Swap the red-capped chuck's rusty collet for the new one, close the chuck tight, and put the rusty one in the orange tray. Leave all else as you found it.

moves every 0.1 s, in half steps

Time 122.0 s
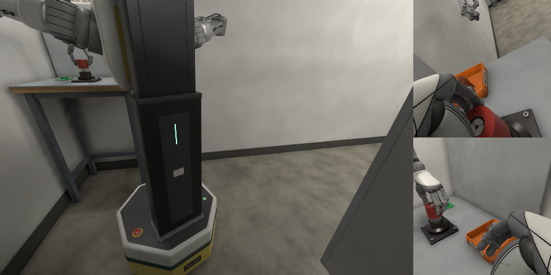C525 R395491537456581461432498574066t512510634i525592635m507592635r489544571e519451562 L306507534499600501409499460050t513481634i526416635m506415636r489421632e295453441

L503500503497612499500t503461487e550528629
L505500502496612500500t503461488i498523495e563514629
L505500502496610502500t503462488m500515496
L507500501498602501500t503462488e570484596
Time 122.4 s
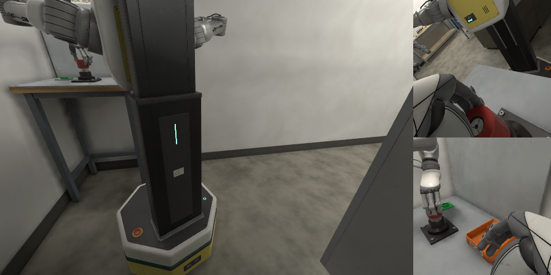C525 R395491537456581461432499574066t512510634i525592635m507592635r489544571e519451562 L306507534500600501408500539049t514480634i526415635m506415636r489421632e305456464

L509500500498594501500t502462488e579442583
L506498499497574503500t503461488e574438565
L506498499497540503500t503461488
Lt503461488e522492519
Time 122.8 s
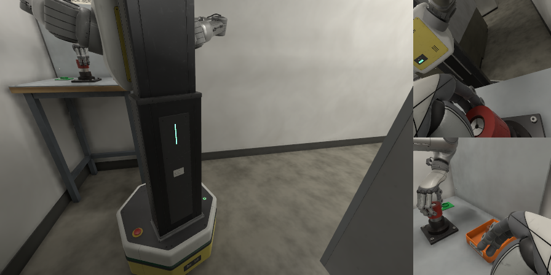C525 R395491538456581461432499573066t512510634i525592635m507592635r489544571e519451562 L306507534500600500439500579049t513481634i526416635m507415636r489421632e316446475

L504498498500502500500t503461488
Lt503461488
Lt503462488
Lt501476495i498514498m500509498
L505498498500498500500t500496500i500502500m500502500
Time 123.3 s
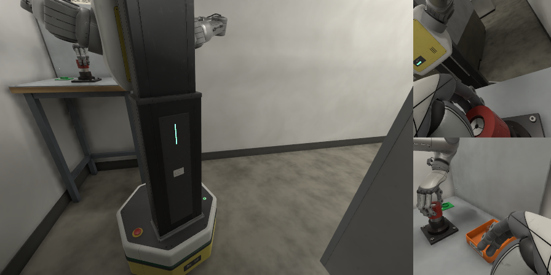C525 R395491537456581461432499573066t512510634i525592635m507592635r489544571e519451562 L306507534500600500440500580050t513481634i526415635m506415636r489421632e317445475

L505498498500494500500t500501500i500499500m500499500r500499500
L504500498500490500500
L504500498500480500500t500500499i500499500m500499500r500498500
L504498498500462500500i500499500m500499500r500498500
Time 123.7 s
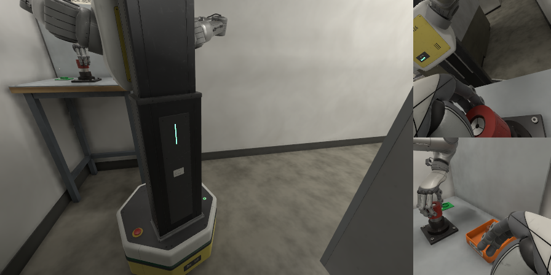C525 R395491538456581461432499574066t512510634i525592635m507592635r489544571e519451562 L307507535499600500434500575054t513483634i527413635m507413636r489420632e316445475

L501498497500440500500t500503500i500497500m500496500r500495500e485498482
L498498496502414499500t499508500i499493500m500493500r500490500
L498498496502396499500t499507500i499494500m500495500r500490500e442502425
L499498494501390497500t499503500i499498500m500498500r500494500e425522398
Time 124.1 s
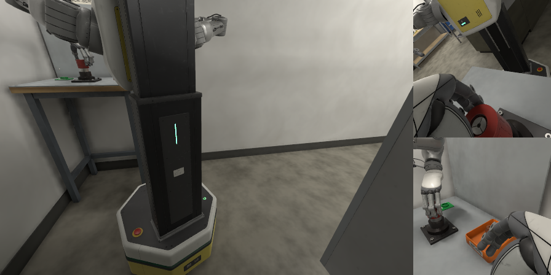C525 R395491538456581461432499573066t512510634i525592635m507592635r489544571e519451562 L307507535498600500407499536064t512488634i526408636m507408636r489413632e309444464

L499498494501388497500i499502500m500501500e427524384
L498496495504386498500i499503500m500503500
L500494496504386498500e468466391
L502494495504388498500
